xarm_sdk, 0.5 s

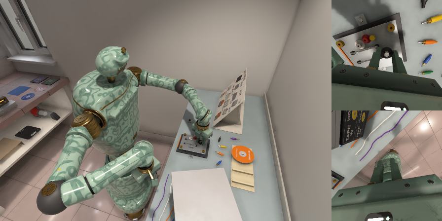R 389 -310 134, 0 1 -100, -50 -86 0, 18. L 562 51 52, 0 0 -100, 87 -50 0, 28. Base. Camera 617 -654 857, -27 73 -63, 95 31 -5
right.set_servo_cartesian([388.7, -309.5, 134.0, -179.8, 0.4, -30.2])
right.set_gripper_position(141)
left.set_servo_cartesian([562.3, 50.6, 52.3, -179.8, 0.0, 60.3])
left.set_gripper_position(218)
base.move(0.0, 0.0, 0.0)

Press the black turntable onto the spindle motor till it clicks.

right.set_servo_cartesian([388.6, -309.3, 134.1, -179.8, 0.4, -30.3])
left.set_servo_cartesian([561.5, 50.3, 46.2, -179.9, 0.0, 60.3])
left.set_gripper_position(140)
base.move(-0.1, -0.1, 0.0)
